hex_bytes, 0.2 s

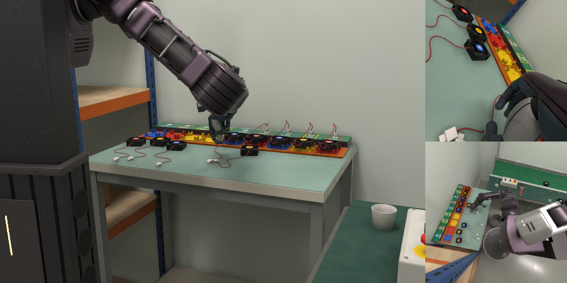R 0 332 1251, -2 100 5, -25 -5 97, 10, tips 14 24 91, 14 55 92, 5 37 63, -8 34 55, -18 33 50. Base. Camera 379, -1 25 97, 100 3 0

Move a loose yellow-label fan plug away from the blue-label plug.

80E7CD8218137EE9D9DF4800800800800800800800800800800800800800800800800800800
